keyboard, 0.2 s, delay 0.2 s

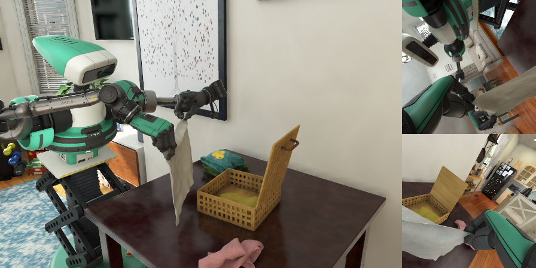R -102 331 826, 22 97 9, 93 -18 -32, 0, tips 13 42 125, 24 51 126, 3 49 127, -10 43 56, -22 42 51. L -70 294 1060, -15 25 -96, 99 -1 -16, 0, tips 13 -39 125, 25 -48 125, 7 -47 125, -10 -43 56, -22 -42 51. Camera 1352, -1 32 95, 100 3 0

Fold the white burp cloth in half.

R> d1 r8 s2 k2 q2 j4 L> d3 f6 s1 k1 e1
